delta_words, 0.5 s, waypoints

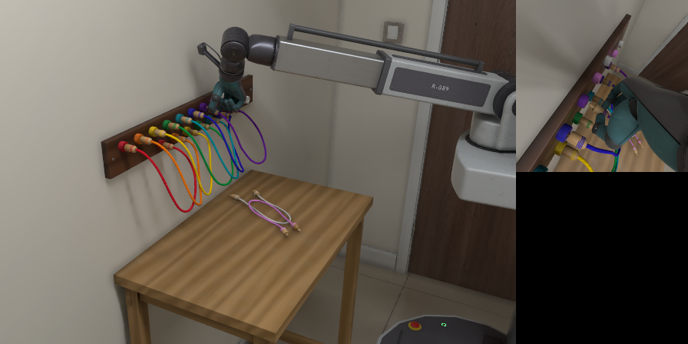R -116 476 1422, -46 88 -13, 39 33 86, 0, tips 18 36 105, 19 58 104, 7 33 70, -8 29 64, -17 31 56. Base. Camera 784, 0 42 91, 100 -1 0

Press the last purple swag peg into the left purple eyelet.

R left 9 up 1 away 4 ccw 1t503528475i507474476m500500501r500500499l500500501 B500500500
